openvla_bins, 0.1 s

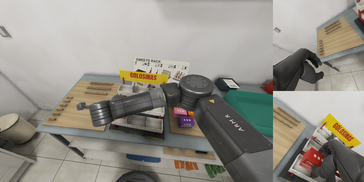R -95 99 537, 5 59 81, 20 -80 57, 28, tips 15 16 124, 15 74 125, 6 45 63, -10 43 56, -22 42 51. L -460 149 309, 0 73 68, 20 67 -72, 18, tips 13 -29 124, 21 -62 125, 4 -62 125, -10 -40 66, -22 -39 60. Base. Camera 611, 0 -73 -68

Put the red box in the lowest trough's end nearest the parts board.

128 129 129 128 127 129 34 128 128 128 128 128 128 128 128 128 128 128 128 128 128 128 128 128 128 128 128 128 49 128 128 128 128 128 128 128 128 128 128 128 128 128 128 128 128 128 128
